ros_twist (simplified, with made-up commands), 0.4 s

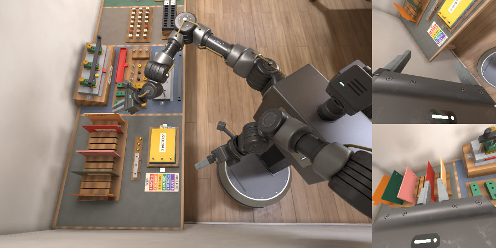R 635 -539 184, 85 -30 -44, -40 -90 -16, 17. L 431 -96 285, 59 -19 -78, -79 1 -61, 110. Base. Camera 575 22 1063, -18 -34 -92, -85 53 -3

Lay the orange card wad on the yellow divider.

right_twist: {linear: {x: 0.053, y: -0.043, z: -0.063}, angular: {x: -0.36, y: -0.03, z: -0.27}}
right_gripper: {position: 0.017}
left_twist: {linear: {x: 0.000, y: 0.000, z: 0.000}, angular: {x: 0.00, y: 0.00, z: 0.00}}
left_gripper: {position: 0.110}
cmd_vel: {linear: {x: 0.000, y: 0.000}, angular: {z: 0.000}}
